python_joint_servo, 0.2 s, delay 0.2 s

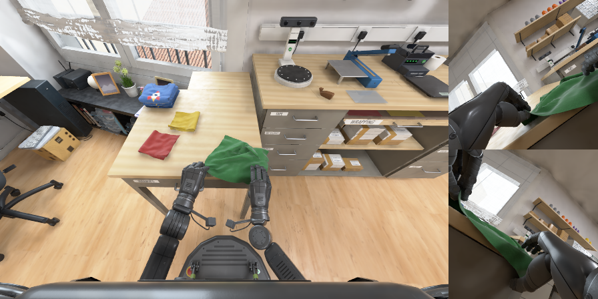R joints -17 13 -32 107 69 40 -68, 397 -117 765, 87 -4 -50, 49 -5 87, 70, tips 15 4 125, 21 88 125, 4 89 125, -12 89 122, -27 87 110. L joints -21 3 -18 121 -25 -7 22, 407 75 811, 77 -22 -60, -59 13 -80, 0, tips 15 -41 125, 23 -51 126, 4 -48 125, -12 -47 122, -28 -49 109. Torso joints 258. Base. Head 0 49. Camera 101 0 1339, 61 0 -79, 0 -100 0
right.servo_j([-0.297, 0.224, -0.552, 1.873, 1.207, 0.700, -1.195])
right.gripper.move(0.070)
right.move_thumb(0.015, 0.004, 0.125)
right.move_index(0.021, 0.088, 0.125)
right.move_middle(0.004, 0.089, 0.125)
right.move_ring(-0.012, 0.089, 0.122)
right.move_little(-0.027, 0.087, 0.110)
left.servo_j([-0.359, 0.053, -0.308, 2.108, -0.440, -0.117, 0.387])
left.gripper.move(0.000)
left.move_thumb(0.015, -0.041, 0.125)
left.move_index(0.023, -0.051, 0.126)
left.move_middle(0.004, -0.048, 0.125)
left.move_ring(-0.012, -0.047, 0.122)
left.move_little(-0.028, -0.049, 0.109)
torso.move(0.258)
base.move(0.000, 0.000, 0.000)
head.move(0.001, 0.850)

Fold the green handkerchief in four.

right.servo_j([-0.315, 0.222, -0.547, 1.902, 1.214, 0.690, -1.216])
right.gripper.move(0.057)
right.move_thumb(0.015, 0.011, 0.125)
right.move_index(0.021, 0.081, 0.125)
right.move_middle(0.004, 0.082, 0.125)
right.move_ring(-0.012, 0.082, 0.122)
right.move_little(-0.028, 0.087, 0.109)
left.move_thumb(0.017, -0.064, 0.116)
left.move_index(0.020, -0.036, 0.120)
left.move_middle(0.005, -0.042, 0.122)
left.move_little(-0.028, -0.050, 0.109)
